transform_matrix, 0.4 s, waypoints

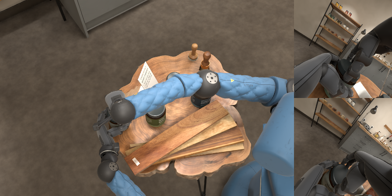R 787 -85 101, -1 -1 -100, 53 -85 0, 64, tips 17 7 124, 27 87 125, 6 89 125, -16 84 121. L 785 -88 58, -36 -88 -31, -93 38 0, 69, tips 17 -4 124, 27 -89 125, 6 -91 125, -17 -91 121. Camera 534 350 1076, 14 -46 -88, -98 -20 -5
right matrix: 0.847 0.532 -0.007 0.787 0.532 -0.847 -0.009 -0.085 -0.010 0.004 -1.000 0.101; gripper: 0.064; thumb: 0.017 0.007 0.124; index: 0.027 0.087 0.125; middle: 0.006 0.089 0.125; ring: -0.016 0.084 0.121
left matrix: -0.119 -0.927 -0.357 0.785 -0.286 0.376 -0.882 -0.088 0.951 -0.003 -0.309 0.058; gripper: 0.069; thumb: 0.017 -0.004 0.124; index: 0.027 -0.089 0.125; middle: 0.006 -0.091 0.125; ring: -0.017 -0.091 0.121

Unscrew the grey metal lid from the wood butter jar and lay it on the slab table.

right matrix: 0.765 0.644 -0.006 0.787 0.644 -0.765 -0.004 -0.086 -0.007 0.000 -1.000 0.102; gripper: 0.049; thumb: 0.019 0.040 0.119; index: 0.026 0.067 0.123; middle: 0.006 0.075 0.123; ring: -0.016 0.082 0.121
left matrix: -0.119 -0.927 -0.356 0.786 -0.285 0.376 -0.882 -0.087 0.951 -0.003 -0.309 0.058; gripper: 0.053; thumb: 0.019 -0.038 0.120; index: 0.025 -0.069 0.124; middle: 0.006 -0.078 0.124; ring: -0.017 -0.085 0.121
